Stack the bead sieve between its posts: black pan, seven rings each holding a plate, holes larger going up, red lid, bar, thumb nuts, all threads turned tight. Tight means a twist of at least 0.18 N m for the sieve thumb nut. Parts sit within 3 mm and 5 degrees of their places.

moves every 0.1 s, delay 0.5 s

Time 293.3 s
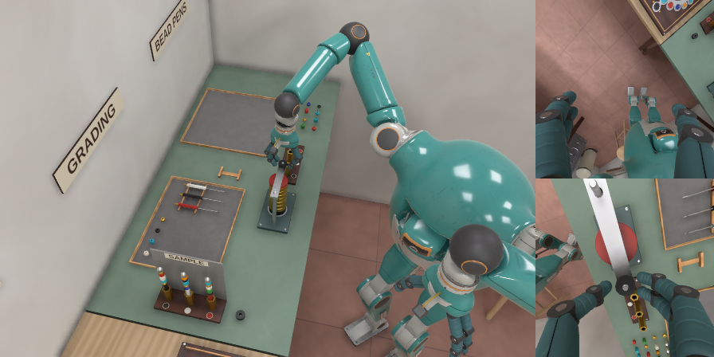C548 R521757495500600500409500542033t500474645i512524646m488525647e571676546 L581692338499600501446499584126t500575645i512426647m488426647e644669319

R500490500
R500495500
hold
hold
hold
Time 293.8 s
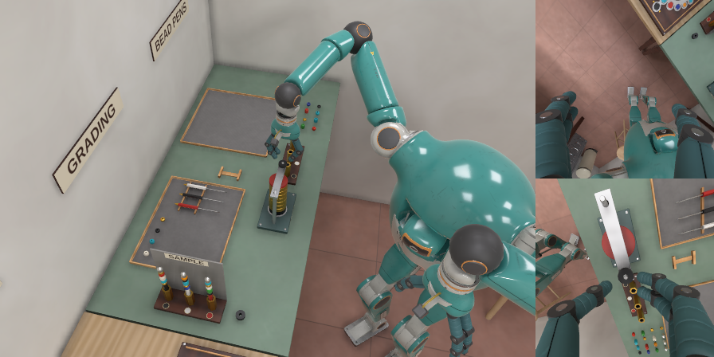C548 R521748495500600499409500542033t500474645i512525646m488525647e573676547 L581692338499600501446499584126t500575645i512426647m488426647e644669319

R497500486500495500500
R494501471500489500500
R495504460501485500500
R499507454500483500500
R505510452500482500500
R509512453500482500500
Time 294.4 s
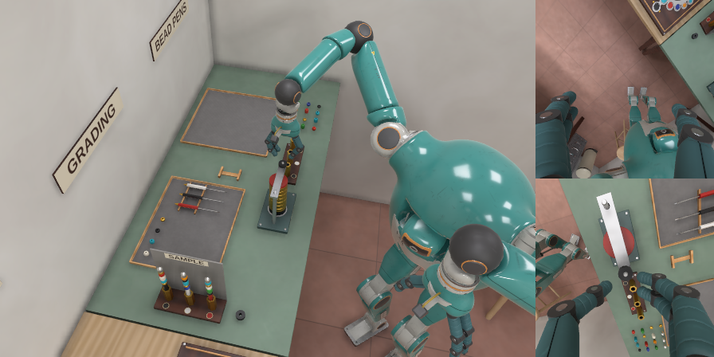C548 R521746495500600500409500542033t500474645i512525646m488525647e574675547 L581692338499600501446499584126t500575645i512426647m488426647e644669319

R512513454500482500500
R515514455499482500500e456542465
R516515455499482500500e462536459
R516514455500482500500e466531454
R516515454500482499500e471526451
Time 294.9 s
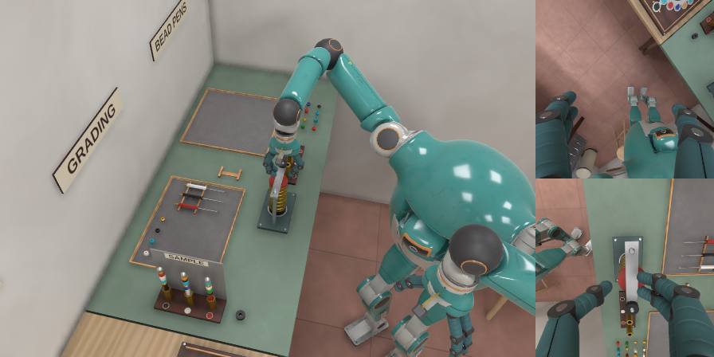C548 R520749473500600500401500516033t500474645i512525646m488525647e550690542 L581692338499600500446499584126t500575645i512426647m488426647e644669319

R514515454500482500500e477516452
R510516454500482500500e482511452
R503515454499482500500e487506455
R493515455499482499500e491506459
R483516459500482499500
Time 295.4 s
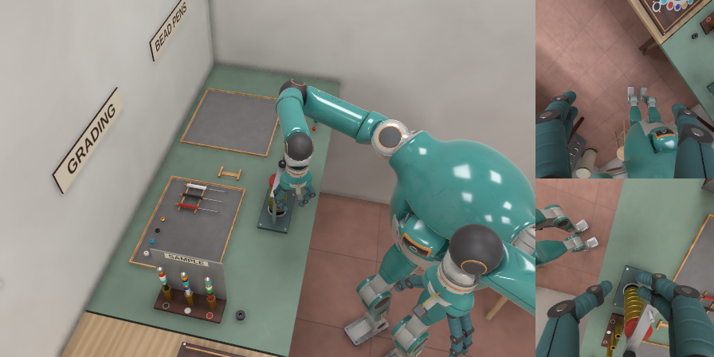C548 R528756449500600500402500481033t500474645i512525646m488525647e526713522 L581692338499600500446499584126t500575645i512426647m488426647e644669319

R474516463499482500500
R467515467499482500500
R464515470499482500500
R463515471499482500500
R463514471499482500500
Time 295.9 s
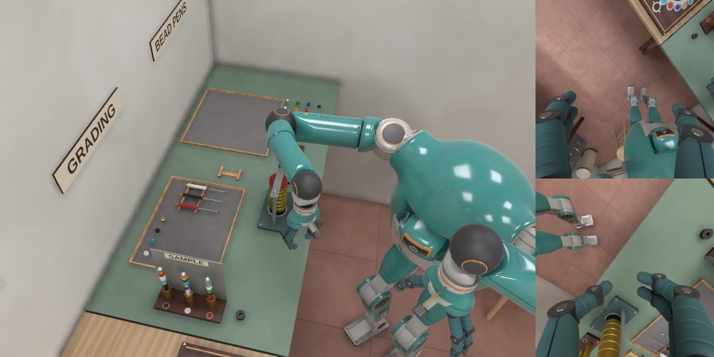C548 R530765421501600501416501446033t500474645i512525646m488525647e516721492 L581692338499600500446499584126t500575645i512426647m488426647e644669319

R463514471499482501500
R463515471499482501500
R464516472499482500500
R468519475499484500500
R474520480499486501500
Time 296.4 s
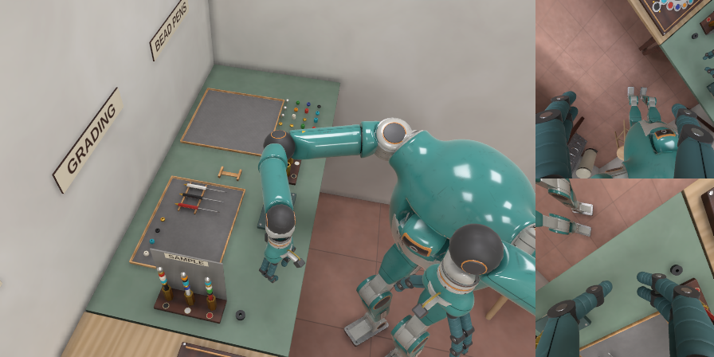C548 R512774404501600500439501421033t500474645i512525646m488525647e516725476 L581692338499600500446499584126t500575645i512426647m488426647e644669319

R484518488499492501500
R492514495
R497509499
R499504499500500500500
hold
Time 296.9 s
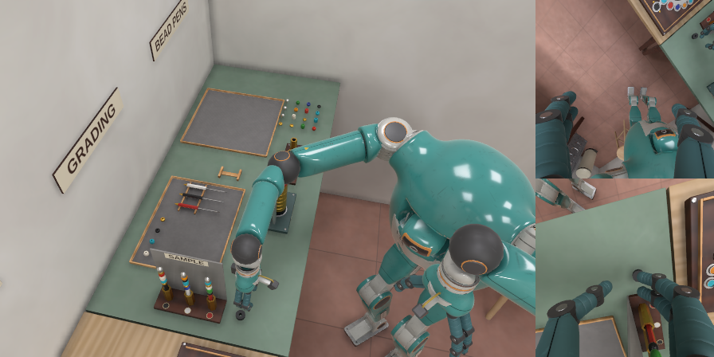C548 R493783389501600500467501406033t500474645i512525646m488525647e520728457 L581692338499600500446499584126t500575645i512426647m488426647e644669319

R501500500
hold
hold
hold
R498509500500493500500
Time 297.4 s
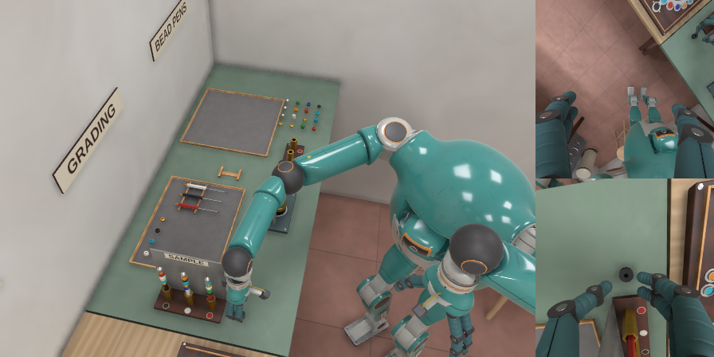C548 R490788386500600500472500404033t500474645i512525646m488525647e522729454 L581692338499600501446499584126t500575645i512426647m488426647e644669319

R497518500500487500500
R498522500500488500500
R498520500500491501500
R499517501500494501500e500505500
R500513500
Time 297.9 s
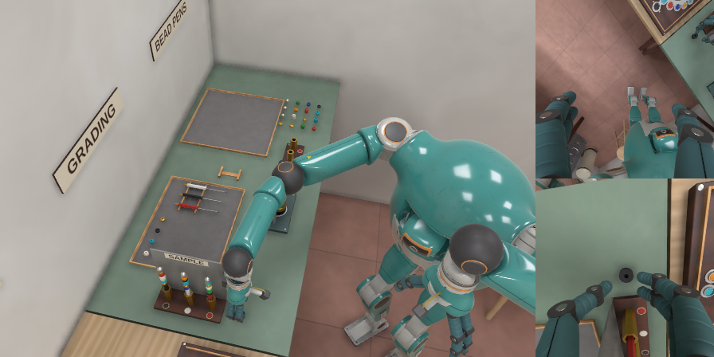C548 R490788386500600500472500404033t500474645i512525646m488525647e521729454 L581692338499600501446499584126t500575645i512426647m488426647e644669319

R500507500
hold
hold
hold
Rt500508500i500493500m500491500
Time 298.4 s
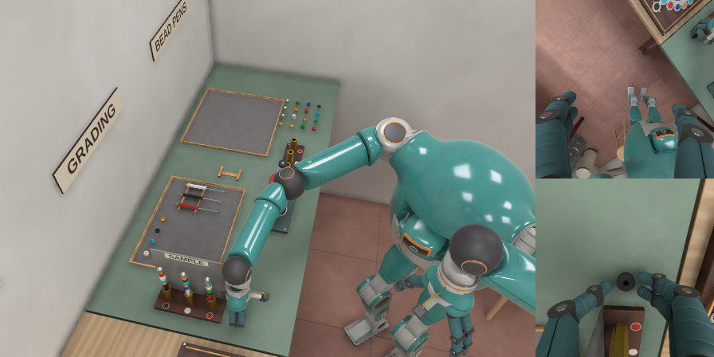C548 R489798387500600500490500401033t500474645i512525646m488525647e523734453 L581692338499600501446499584126t500575645i512426647m488426647e644669319

Rt500501500i500499500m500498500
Rt500505499i500496500m500495499
Rt500510497i500492498m500492497
Rt500514496i500489497m500489497
hold
R501493501m500490497
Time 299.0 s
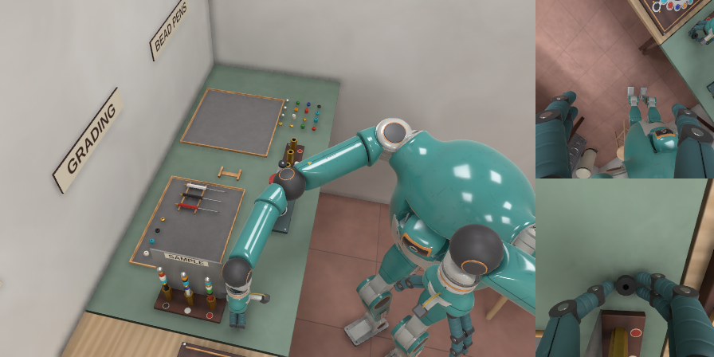C548 R489800386500600500490500400027t500478645i512522646m488521647e523734453 L581692338499600501446499584126t500575645i512426647m488426647e644669319

R502480503500499500500i500491497
R505469507500494500500t500510496
R510466513500488500500
R514467518500484500500
R516470521500482500500
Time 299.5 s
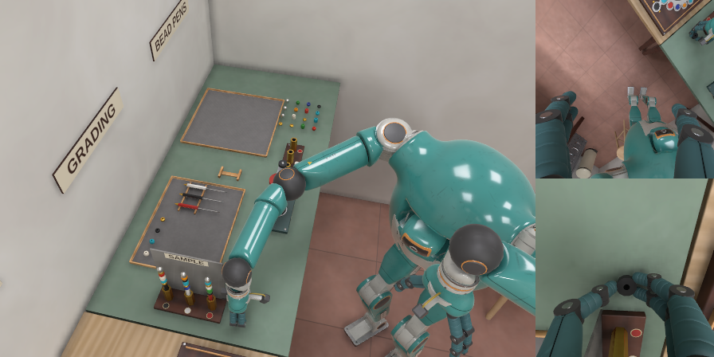C548 R489800387500600500490500400019t500482644i512518646m488518646e523734453 L581692338499600501446499584126t500575645i512426647m488426647e644669319

R518472523500482499500
R518474525500482499500e494485530
R517474526500482500500
R514474527500483500500
R512474528500483499500
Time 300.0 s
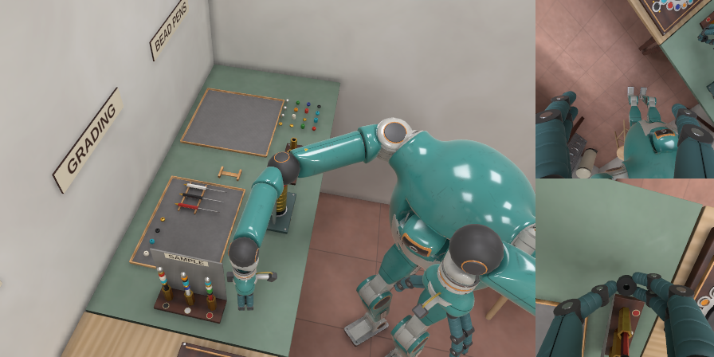C548 R494784393499600500509500400019t500482644i512518646m488518646e519728463 L581692338499600501446499584126t500575645i512426647m488426647e644669319

R509474530501482499500
R506474530501482500500
R503474530500483500500
R501474532500483500500
R500476533500482500500
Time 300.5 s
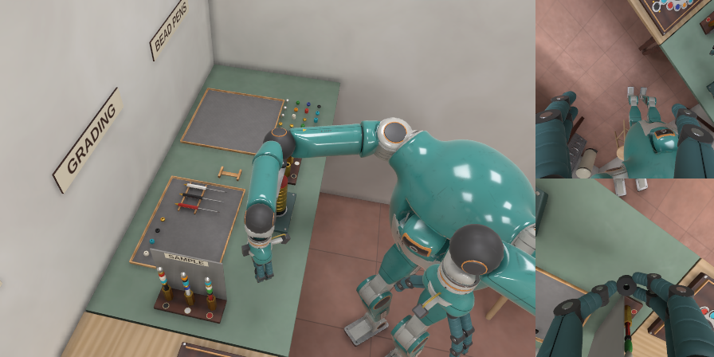C548 R503769407499600500542500409019t500482644i512518646m488518646e516721479 L581692338499600501446499584126t500575645i512426647m488426647e644669319

R501478534501482499500
R502481535501483499500
R504484536500483500500
R506488537500482500500
R508491538501482500500e517485535
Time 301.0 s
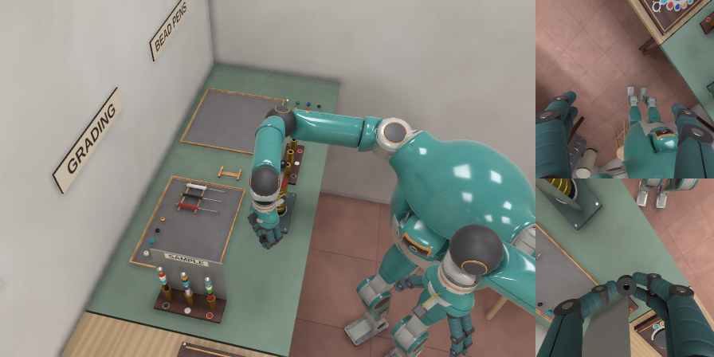C548 R505754426499600499572500430019t500482644i512518646m488518646e517712499 L581692338499600501446499584126t500575645i512426647m488426647e644669319

R510495538501483500500e520486536
R511497537500483500500e523488537
R511500536500484500500e525488534
R509500530501486500500e523487527
R506500521501490499500
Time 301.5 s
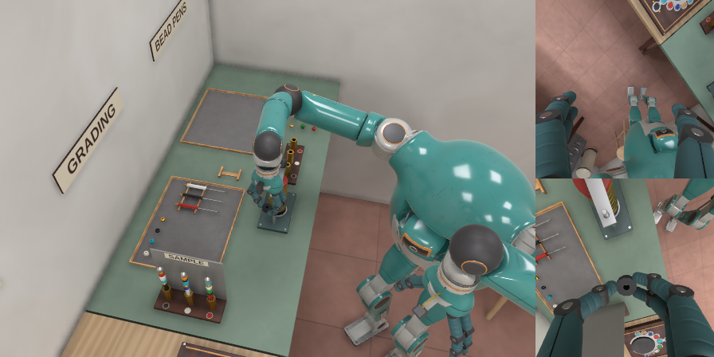C548 R508746446500600500591500458019t500482644i512518646m488518646e524706517 L581692338499600501446499584126t500575645i512426647m488426647e644669319

R503499511500494499500
R501500505
hold
hold
R500500500
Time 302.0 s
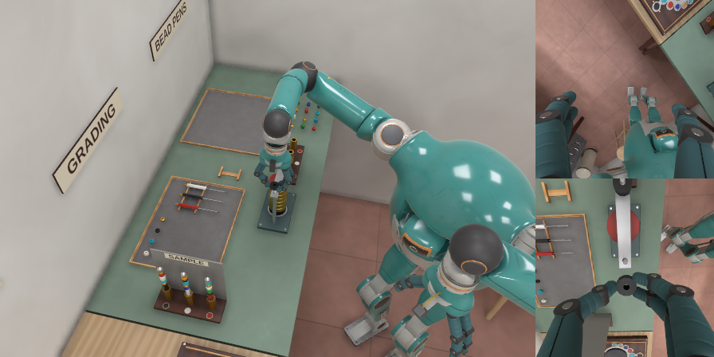C548 R513745462500600500598500482019t500482644i512518646m488518646e535700532 L581692338499600501446499584126t500575645i512426647m488426647e644669319

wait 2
R500507503
R500514505
R500515505
R500513503
R500510502
R500508501
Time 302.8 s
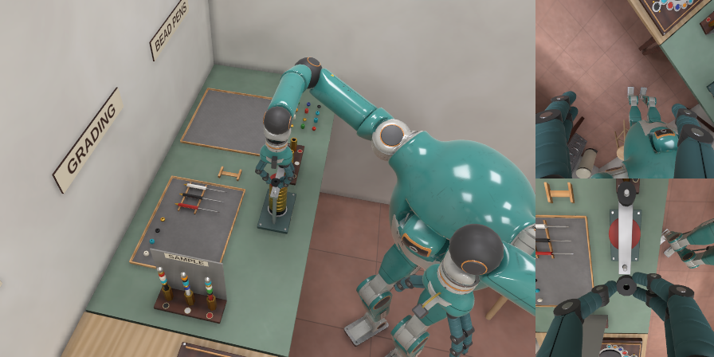C548 R513745464500600500599500485019t500482644i512518646m488518646e538699534 L581692338499600501446499584126t500575645i512426647m488426647e644669319

R500507500
R500507500
R500507500
R500507500
R500506500
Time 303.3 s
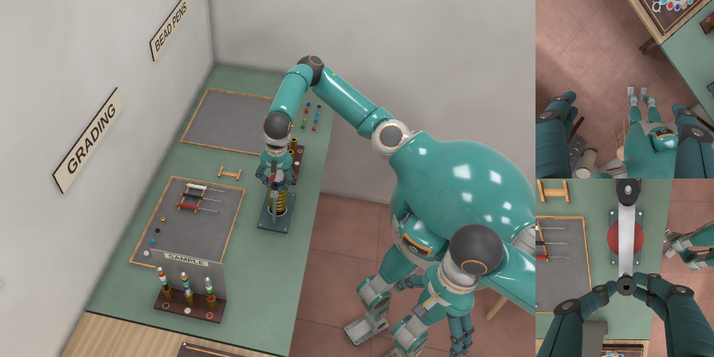C548 R513752467500600500599500485019t500482644i512518646m488518646e540698537 L581692338499600501446499584126t500575645i512426647m488426647e644669319

R500504500
R500502500
hold
Rt500511496i500493498
hold
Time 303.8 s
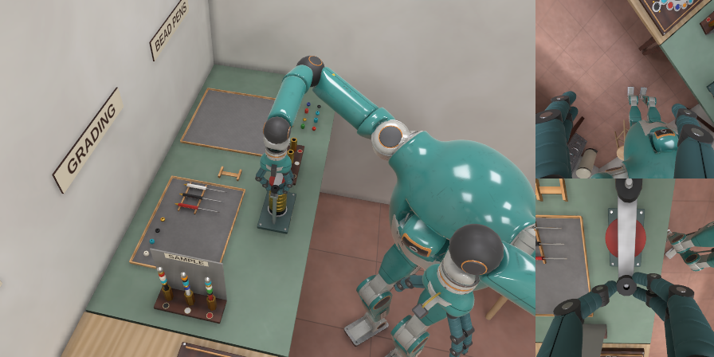C548 R513756467501600500599499485019t500482644i512518646m488518646e540699537 L581692338499600501446499584126t500575645i512426647m488426647e644669319

R500502500500503500500
R500502500500521501500
R500502501500541500500
R500502501500550500500
R500502501500551500500
R500502501500552500500
R500502501500552500500
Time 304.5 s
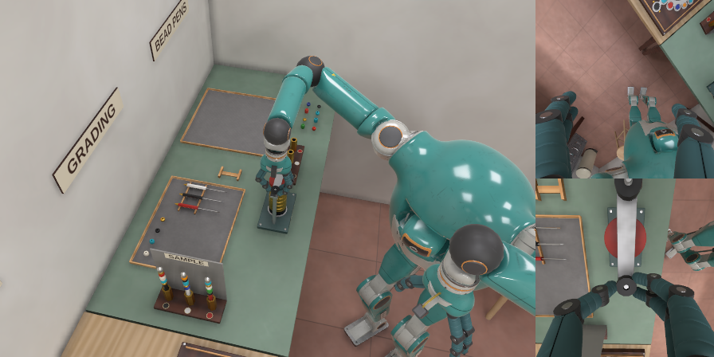C548 R513757467500600500599500484019t500482644i512518645m488517646e540699537 L581692338499600501446499584126t500575645i512426647m488426647e644669319

R500502500500552500500
R501502500500553500500
R501502500500553500500
R500502500500552500500
R500502500500552500500
